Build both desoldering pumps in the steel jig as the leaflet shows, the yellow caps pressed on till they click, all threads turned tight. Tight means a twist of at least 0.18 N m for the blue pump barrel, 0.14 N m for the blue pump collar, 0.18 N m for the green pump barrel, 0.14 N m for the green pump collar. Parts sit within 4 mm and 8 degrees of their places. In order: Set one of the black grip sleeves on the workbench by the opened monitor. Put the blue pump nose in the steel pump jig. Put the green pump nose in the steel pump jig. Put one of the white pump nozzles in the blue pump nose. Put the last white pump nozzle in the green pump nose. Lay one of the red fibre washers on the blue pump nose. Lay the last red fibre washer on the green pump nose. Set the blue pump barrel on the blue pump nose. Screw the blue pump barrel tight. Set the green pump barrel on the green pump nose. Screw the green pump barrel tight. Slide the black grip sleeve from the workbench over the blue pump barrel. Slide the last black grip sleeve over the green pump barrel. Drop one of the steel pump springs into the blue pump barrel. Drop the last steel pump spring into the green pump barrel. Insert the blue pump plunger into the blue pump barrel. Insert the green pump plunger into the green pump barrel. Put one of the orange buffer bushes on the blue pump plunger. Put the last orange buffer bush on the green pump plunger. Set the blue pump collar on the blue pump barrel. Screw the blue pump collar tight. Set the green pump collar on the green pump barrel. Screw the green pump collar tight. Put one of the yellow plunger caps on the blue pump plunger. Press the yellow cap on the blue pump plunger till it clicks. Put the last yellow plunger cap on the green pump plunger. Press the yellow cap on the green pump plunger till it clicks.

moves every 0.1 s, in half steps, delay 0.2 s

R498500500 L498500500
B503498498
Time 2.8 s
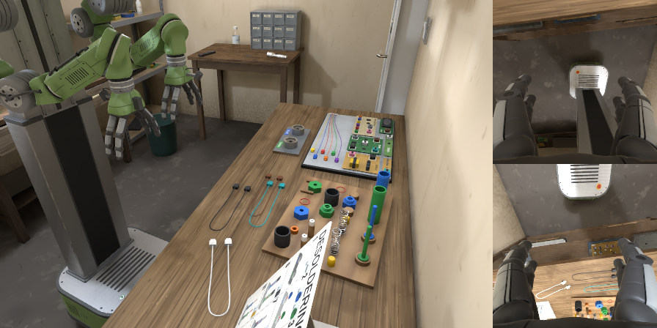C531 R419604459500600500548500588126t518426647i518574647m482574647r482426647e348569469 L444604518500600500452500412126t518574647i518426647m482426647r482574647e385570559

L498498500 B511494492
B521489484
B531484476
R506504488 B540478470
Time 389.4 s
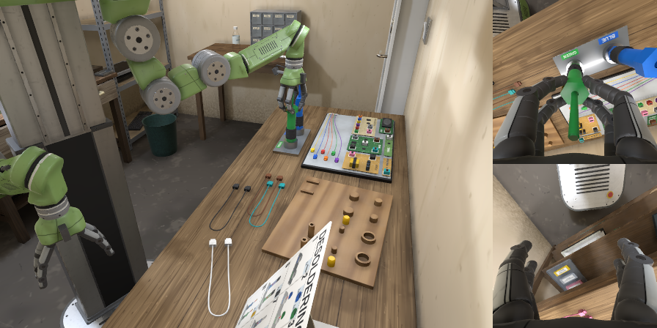C531 R396646389500600500578500562126t518426647i518574647m482574647r482426647e333605427 L539614538500600500588500548019t519517646i518482646m482482646r482518646e471568505

L497500499500604500500e501504502
L497500499500604500500
Re500498500 L497498499500606500500e500500500
L497498499500606500500e501506502
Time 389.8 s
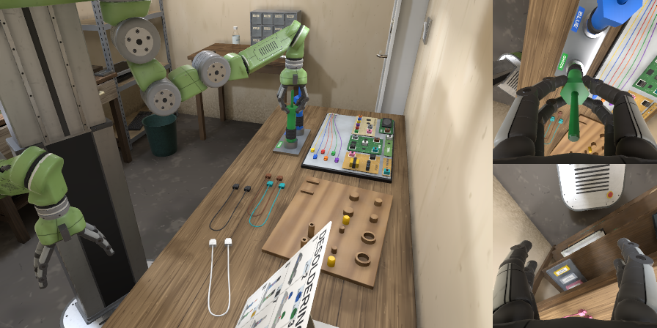C531 R396646388500600500578500562126t518426647i518574647m482574647r482426647e333606427 L539614538500600500598500481019t519517646i518482646m482482646r482518646e471567505

L497500499500602500500
L497498499500592500500
L497498499500576500500
L497498499500544500500
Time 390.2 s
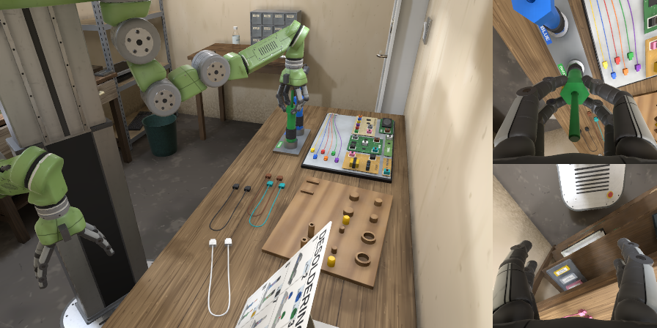C531 R396646388500600500578500562126t518426647i518574647m482574647r482426647e333606427 L539614538500600500560500420019t519517646i518482646m482482646r482518646e471566505

Lt499487495i500518493m500518493r500483494
L498498501500502500500t499490496i500515494m500514495r500487495
hold
hold
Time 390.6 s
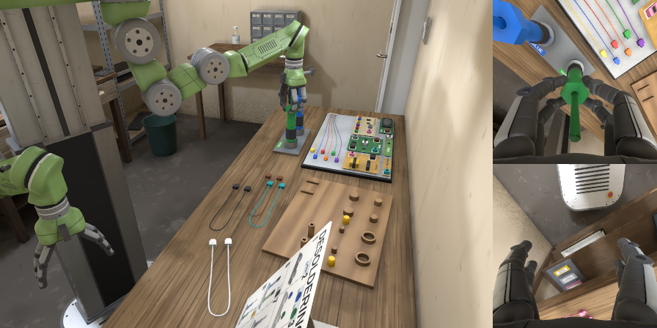C531 R396646388500600500578500562126t518426647i518574647m482574647r482426647e333606427 L539614538500600500543500409019t519517646i518482646m482482646r482518646e471565504

Lt500491497i500512496m500512496r500489496
Lt500497499i500505499m500505499r500496499
Lt500501500i500499500m500499500r500501500
Lt500501500i500499500m500499500r500501500
L497500499t500501500i500498500m500498500r500501500
Lt500502500i500498500m500498500r500502500
Lt500506500i500495500m500495500r500505500
Lt500512500i500489500m500489500r500512500
Lt500513500i500487500m500487500r500513500
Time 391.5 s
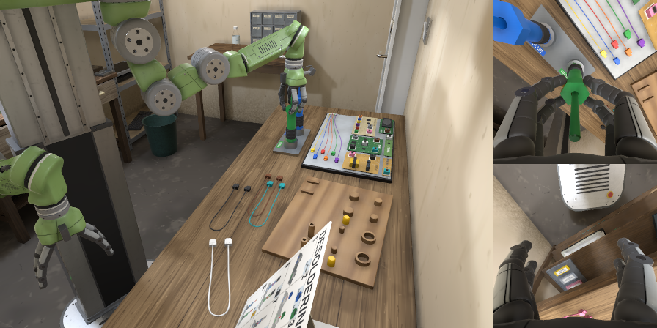C531 R396646388500600500578500562126t518426647i518574647m482574647r482426647e333606427 L539615538500600500543500410026t519521646i518479646m482479646r482521646e471565505

hold
hold
hold
Lm500499500
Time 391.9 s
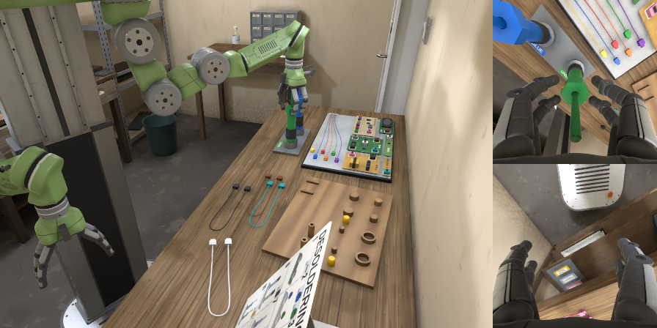C531 R396646388500600500578500562126t518426647i518574647m482574647r482426647e333606427 L539615538500600500543500410052t519534647i518466646m482467647r482534646e471565505

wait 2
L497496499500468500500t500495500i500505500m500505500r500496500
L497496499500432500500
L497496499500408500500t500495500m500505500r500496500
L497498499500394500500t500499500i500501500m500502500r500499500
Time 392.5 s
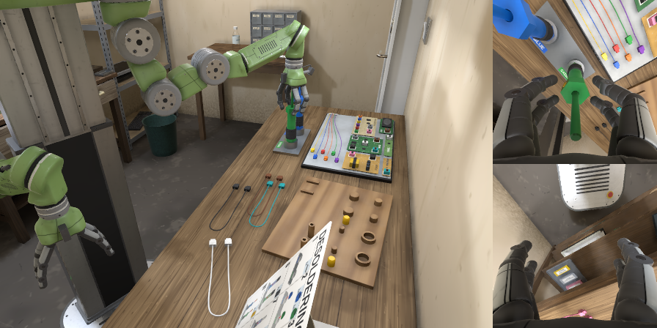C531 R396646388500600500578500562126t518426647i518574647m482574647r482426647e333606427 L539614538500600500570500428046t519531647i518469646m482469647r482532646e471567505

L499498498500388500500t500495499i500508499m500508499r500492499
L499498498500386500500t500499500i500502500m500501500r500499500
L497498499500388500500t500496499i500505499m500505499r500495499
L497500499500388500500t500501501i500498501m500498501r500501501e504512503
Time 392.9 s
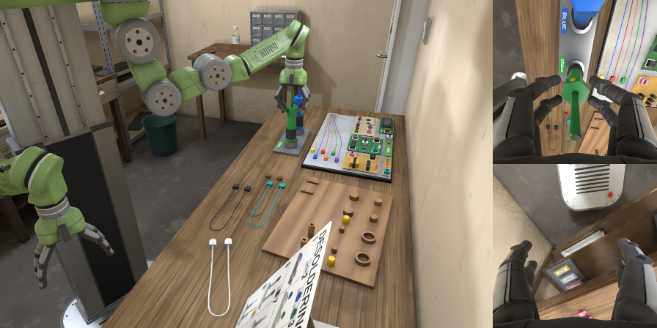C531 R396646388500600500578500562126t518426647i518574647m482574647r482426647e333606427 L539614538500600500600500493038t519527646i518473646m482474646r482528646e472571505

L497498499500386500500e501500502
L497498499500386500500e500498500
L497498499500388500500i500499500m500498500e501500502
L498498501500388500500e501500502
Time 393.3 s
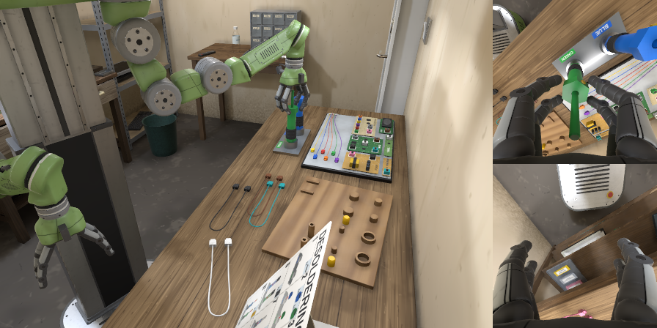C531 R396646388500600500578500562126t518426647i518574647m482574647r482426647e333606427 L539614538500600500572500570040t519528647i518472647m482472647r482529647e473573505

L500498500500386500500e501498502
L497498499500386500500
L497498499500388500500e500502500
L497498499500388500500e500496500
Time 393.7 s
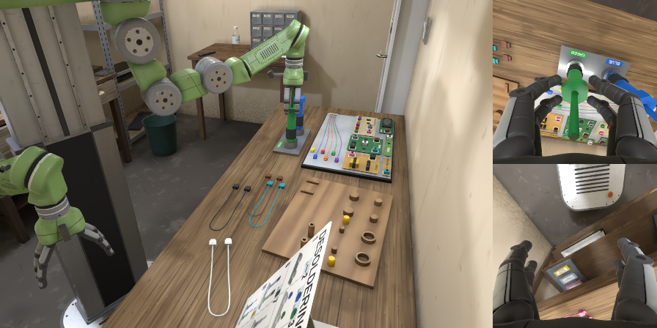C531 R396646388500600500578500562126t518426647i518574647m482574647r482426647e333606427 L539614538500600500495500600041t519528647i518472647m482471647r482529647e473573506

L497498499500386500500e500496500
L497500499500386500500
L497498499500388500500e500506500
L498498501500388500500e500498500
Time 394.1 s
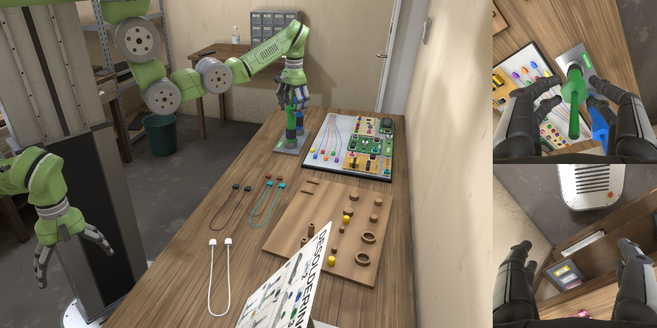C531 R396646388500600500578500562126t518426647i518574647m482574647r482426647e333605427 L539614538500600500416500554041t519528647i518472647m482471647r482529647e473574506

L497498499500386500500e500498500
L497498499500386500500e500502500
L497498499500388500500e500500500
L498498501500390500500e500502500
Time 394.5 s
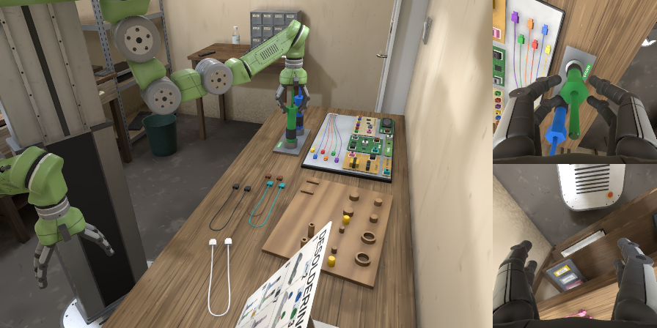C531 R396646388500600500578500562126t518426647i518574647m482574647r482426647e333605427 L539614538500600500401500484041t519528647i518472647m482471647r482529647e473574506

L498498501502400499500
L499498498502418499500
L499498498500452500500
L497498499
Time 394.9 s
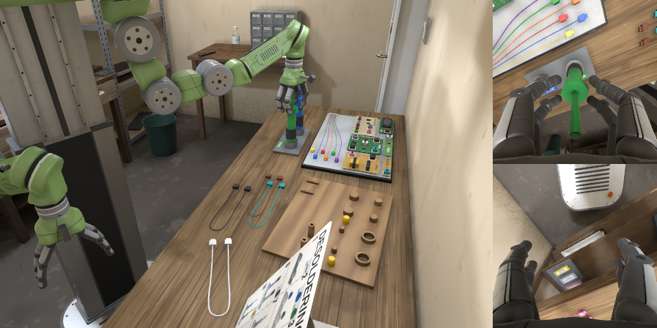C531 R396646388500600500578500562126t518426647i518574647m482574647r482426647e333605427 L539614538500600500437500422041t519528647i518472647m482471647r482529647e473576506

hold
hold
Lt500493500i500506500m500506500r500494500
Lt500489500i500511500m500512500r500489500
Lt499496499i500505499m500505499r500495499
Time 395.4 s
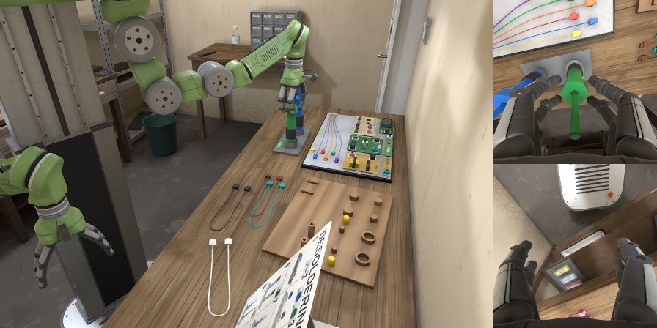C531 R396646388500600500578500562126t518426647i518574647m482574647r482426647e333605427 L539614538500600500443500418040t519528647i518472647m482471647r482529647e473576506

Lt499491497i500513496m500513496r500487496
Lt500497500i500504500m500504500r500497500
Lt500496499i500505499m500505499r500496499
Lt500491497i500513496m500513496r500488496
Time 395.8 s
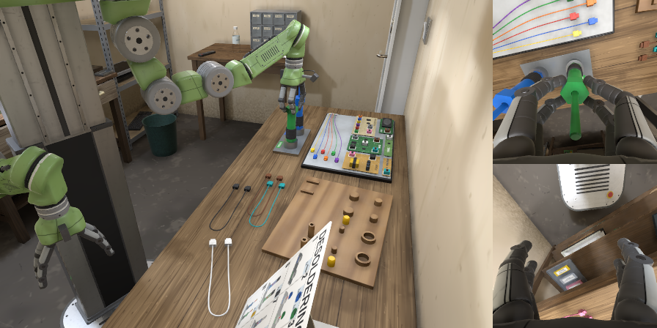C531 R396646388500600500578500562126t518426647i518574647m482574647r482426647e333605427 L539614538500600500443500418022t518519646i518481646m482481645r482519645e473576506

Lt500485493i500522491m500521491r500479491
L497498499500516500500t500485494i500522491m500521491r500479491
L497500499500546500500i500521491
Re500502500 L497500499499576498500e494482497
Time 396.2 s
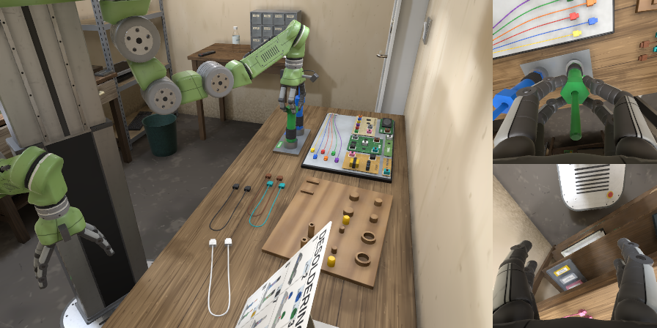C531 R396646388500600500578500562126t518426647i518574647m482574647r482426647e333605427 L539614538500600500439500421020t519518646i518482646m482482646r482518645e473576506

L497500499500596500500r500480492
L497500499500604500500
L498500501500606500500
L498500501500608500500
